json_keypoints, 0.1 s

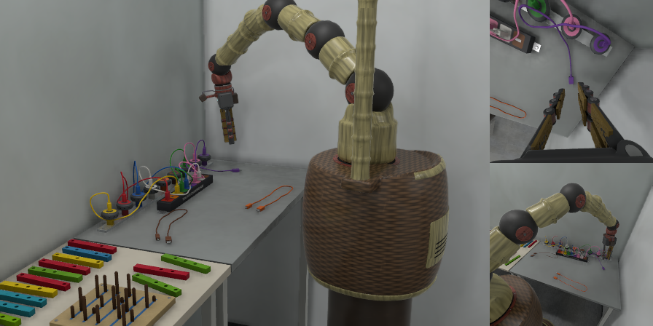R 709 -345 135, -10 -9 -99, 64 -77 0, 29. Base. Camera -613 1675 734, 51 -82 -28, -85 -53 0
{"arm": {"points": [720.6, -334.5, 253.9, 693.1, -326.3, 134.8, 724.2, -363.9, 135.0]}, "base": [0.0, 0.0, 0.000]}

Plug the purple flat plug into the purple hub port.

{"arm": {"points": [720.3, -334.4, 206.5, 692.7, -326.2, 87.4, 723.8, -363.9, 87.7]}, "base": [0.0, 0.2, 0.000]}
